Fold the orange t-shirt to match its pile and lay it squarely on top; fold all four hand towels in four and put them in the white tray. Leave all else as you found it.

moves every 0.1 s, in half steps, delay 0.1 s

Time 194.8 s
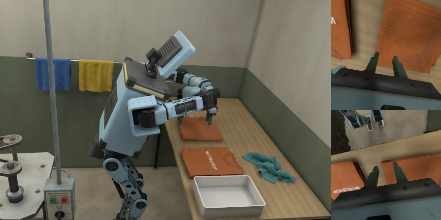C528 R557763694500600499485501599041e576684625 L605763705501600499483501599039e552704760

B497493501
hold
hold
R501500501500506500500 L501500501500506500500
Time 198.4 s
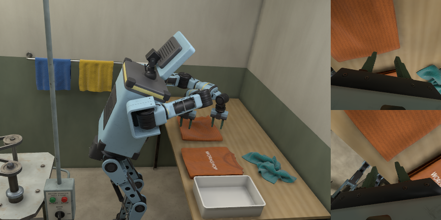C528 R568771695501600499592499461050e573682627 L622771704501600500593499462051e557706745

R507510501500538500500 L510510501500536500500e504504490
R507510501500538500500 L510510501500538500500
R510508501500536500500 L511508500500538500500
R507510501500536500500e506520497 L510512501500536500500
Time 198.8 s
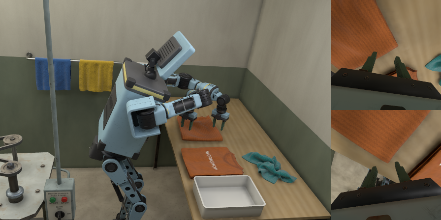C528 R570773695500600499578499437050e573682628 L624773705500600499579499438051e558707743

R507510501500538500503e508526494 L510510501501536499503
R510512501500538500500 L511510500501538499500
R510512501501538499500 L513512501501538499500
R507512501499536499500 L511510503500538500500
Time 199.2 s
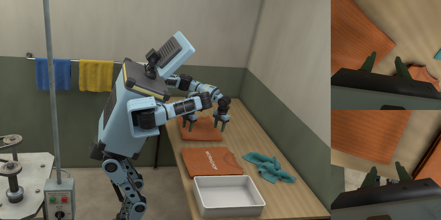C528 R572776695500600499556499417053e574686627 L626776705500600500558499419054e559709740

R509510503499536499500e501514501 L510510501500538500500
R509512503500536500500e506524494 L510512501501536499500
R508512500500536500500e504520496 L510512501501534499500
R508510500501532499500 L510508501500532500500
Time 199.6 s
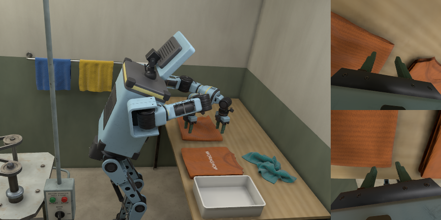C528 R574778696500600499532499405053e574690627 L629778705501600500534499406054e560710737

R507510501501528499500 L507512501500528500500
R504506501500522500500 L507508501500522500500
R504504501500516500500 L504504501500516500500
R503504500500508500500 L503502500
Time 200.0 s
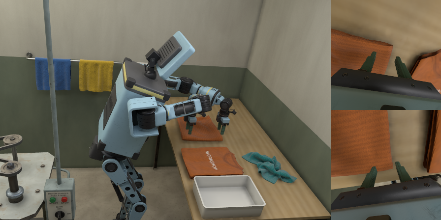C528 R575780696500600499515499401053e574690627 L630780705500600499517499401054e560711735

R500502500
hold
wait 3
R499510499 L497510500
R496520499e503524497 L496520499
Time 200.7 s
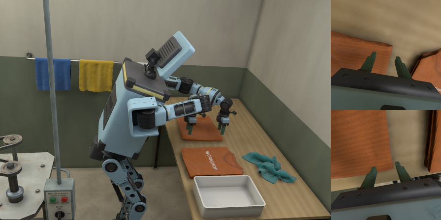C528 R575780696500600499514499401053e574691627 L630780705500600499517499401054e560712735

R496530499e504538496 L494530497
R499534499e501534499 L494534497
R499536499e500528503 L496538499500502500500
R500536500 L500536500
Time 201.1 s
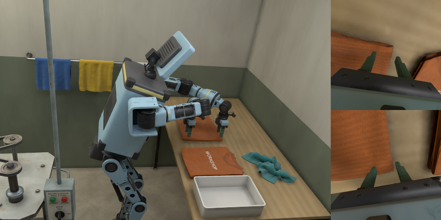C528 R574787695500600499514499401053e575698627 L629787705500600499516499401054e560715734

R500532500 L500534500
R500522500e499524499 L501524499
R500512500
R500506500 L500504500
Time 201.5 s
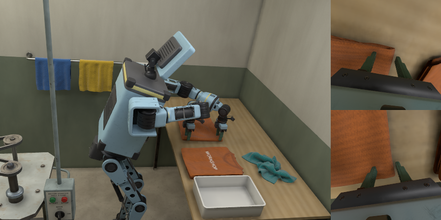C528 R574793695500600499514499401053e574703627 L629793705500600499516499401054e559718732

hold
hold
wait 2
R500502500 L500502500
R500504500 L500504500
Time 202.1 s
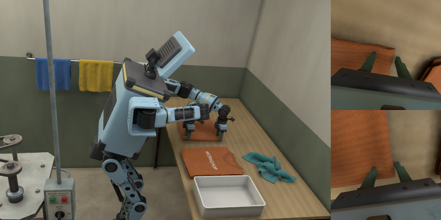C528 R575793695500600499514499401053e574703627 L629793705500600499516499401054e559718732

R500506500 L500506500
R500504500500500500494 L500506500500500500493
R500504500
hold
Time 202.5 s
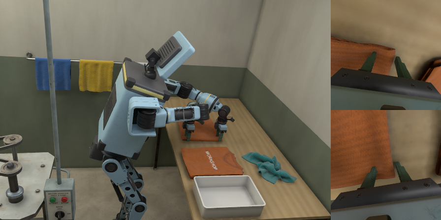C528 R574794695500600499514499401047e574703627 L629794705500600499516499401047e559719731

R500502500500500500497 L501504499
R500502500
R501504499 L499504499
L500504500
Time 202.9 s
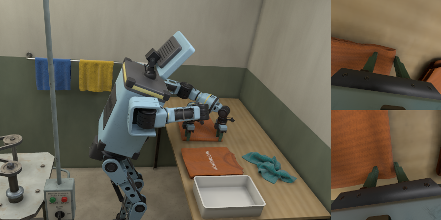C528 R574794695500600499514499401044e574704627 L629794705500600500516500401047e559719731

R501504499
hold
R501504499499500499503 L500504500
L500506500
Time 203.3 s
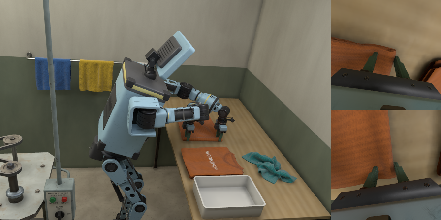C528 R575794695501600499514499401047e574704627 L629795705500600500516500401047e559719731

R500504500499500501497
hold
hold
hold
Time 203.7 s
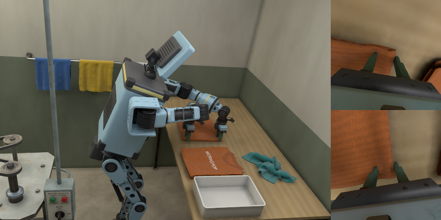C528 R574794695500600500514500401044e574704628 L629795705500600500516500401047e559719730

hold
R501506499 L500506500
R501504499499500499503
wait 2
R500506500499500501491 L500506500499500499492
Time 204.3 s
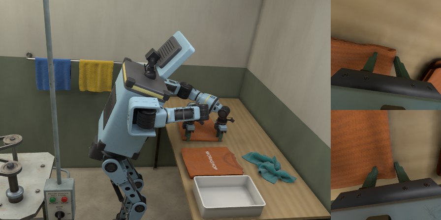C528 R574794695501600499514499401047e574704627 L629795705500600500516500401047e559719730

hold
R501504499
R503504497499500499500 L500504497
R503504497499500499492 L500504497499500501491
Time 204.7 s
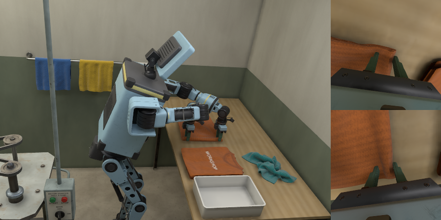C528 R574794696500600500514500401039e574704627 L629795705501600500516500401040e559719731

hold
R500506497497500500490 L501506499497500500490
hold
R501504499500500500492 L499506501500500500492
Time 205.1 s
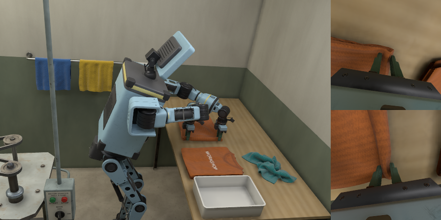C528 R574794695500600499514499401023e574704628 L629795705501600499516499401024e559719731

hold
R501506499500500500492 L500506500500500500491
hold
R500506500497500500494 L501506501499500501494
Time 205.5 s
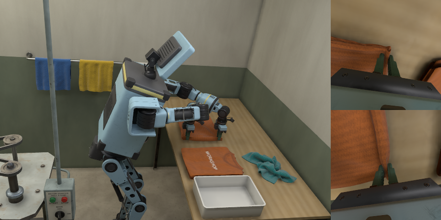C528 R574794695500600500514500401012e574704627 L629795705501600500516500401013e559719731

R501506499497500500494 L501506501499500501494
R501506499500500500495 L501508499499500499495
R501506499500500500495 L501506499499500499495
R500506500 L500506500500500500495
